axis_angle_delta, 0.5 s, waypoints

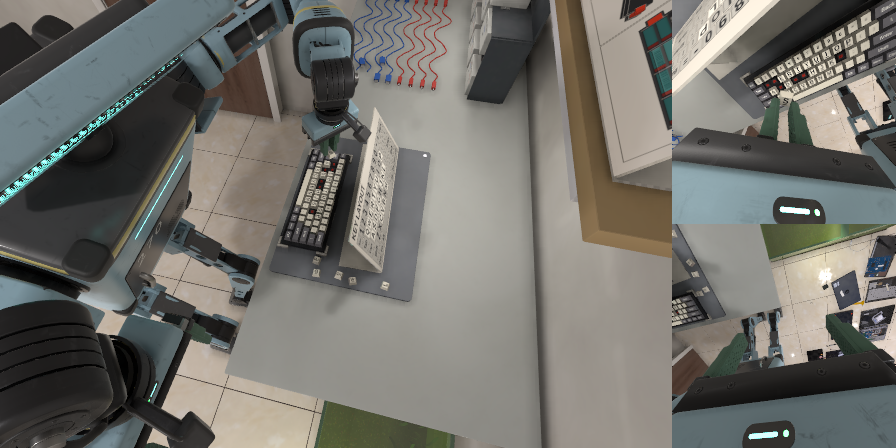R 343 -262 335, 0 0 -100, 0 -100 0, 110. L 379 279 152, -9 10 -99, -67 -74 -1, 14. Base. Camera 530 -233 770, -12 46 -88, 97 24 -1

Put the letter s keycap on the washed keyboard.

right position: 0.1 0.1 0.0; rotation: -0.43 0.89 0.16 0.1
left position: -2.9 2.6 -6.6; rotation: 0.00 0.00 1.00 37.1; gripper: 0.9
base: 0.0 0.0 0.0
